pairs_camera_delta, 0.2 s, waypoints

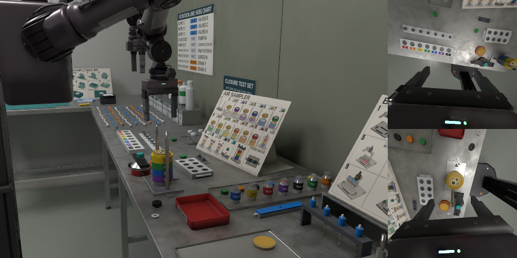R -110 -44 1142, 0 97 23, -83 13 -54, 90. L -233 -249 1443, -1 97 23, 43 21 -88, 110. Base. Camera 454, 1 -97 -23

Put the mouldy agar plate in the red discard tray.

R: position x=+3 y=+2 z=-17 rotation rx=-0.1 ry=+8.0 rz=+1.9 | L: position x=+0 y=+0 z=+0 rotation rx=+0.1 ry=+0.0 rz=-0.1 | base forward=+0 left=+0 turn_left=+0.0
